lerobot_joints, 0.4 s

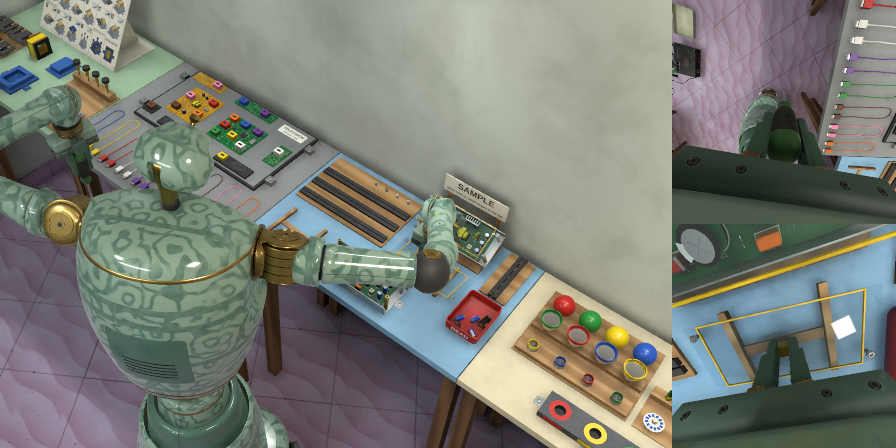R joints 74 87 -85 91 -115 81 -167, 398 -558 28, 1 0 -100, -52 -86 0, 13. L joints 153 84 -122 131 153 -127 145, 338 357 257, 0 -1 -100, 78 -62 1, 29. Torso joints 279. Base. Camera -897 -521 1602, 66 11 -75, 20 -98 2
{"right_j1.pos": 73.7, "right_j2.pos": 86.7, "right_j3.pos": -84.6, "right_j4.pos": 91.3, "right_j5.pos": -115.4, "right_j6.pos": 81.2, "right_j7.pos": -167.2, "right_grip.pos": 12, "left_j1.pos": 152.9, "left_j2.pos": 83.5, "left_j3.pos": -121.8, "left_j4.pos": 131.4, "left_j5.pos": 153.4, "left_j6.pos": -126.8, "left_j7.pos": 144.9, "left_grip.pos": 26, "t1.pos": 279.2, "forward.pos": 0.0, "left.pos": 0.0, "turn_left.pos": 0.0}

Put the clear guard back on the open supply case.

{"right_j1.pos": 76.4, "right_j2.pos": 89.0, "right_j3.pos": -81.5, "right_j4.pos": 94.2, "right_j5.pos": -117.7, "right_j6.pos": 88.5, "right_j7.pos": -169.4, "right_grip.pos": 8, "left_j1.pos": 152.9, "left_j2.pos": 83.5, "left_j3.pos": -121.8, "left_j4.pos": 131.4, "left_j5.pos": 153.4, "left_j6.pos": -126.9, "left_j7.pos": 144.9, "left_grip.pos": 17, "t1.pos": 279.3, "forward.pos": -0.1, "left.pos": -0.1, "turn_left.pos": 0.0}
